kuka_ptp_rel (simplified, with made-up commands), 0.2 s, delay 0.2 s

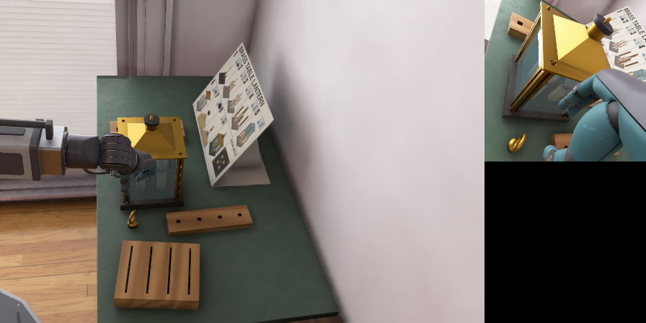R joints 14 87 27 35 -72 -70, 602 -31 969, 0 0 -100, 66 75 1, 51, tips 15 15 122, 23 81 123, 6 80 123, -8 32 78, -18 32 70. Torso joints 697. Base. Camera 387 -916 1906, 38 64 -67, 91 -39 15

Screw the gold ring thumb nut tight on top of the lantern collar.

PTP_REL {A1 -0.42, A2 -4.25, A3 6.5, A4 1.32, A5 3.89, A6 -1.88}
GRIP(50.8)
SET_index({index_x 0.0, index_y 0.9, index_z 0.0})
